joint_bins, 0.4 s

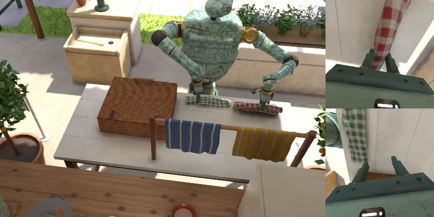R joints 122 15 -128 108 -87 61 133, 416 -54 141, -1 6 -100, 95 33 1, 65. L joints 36 65 -35 117 111 -120 -9, 394 357 98, 1 0 -100, -100 -1 -1, 34. Torso joints 359. Base. Camera 1771 -70 1474, -67 -10 -73, -14 99 0

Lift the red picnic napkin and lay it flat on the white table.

128 128 128 128 128 128 128 151 131 128 127 129 131 126 132 68 128 128 128 128
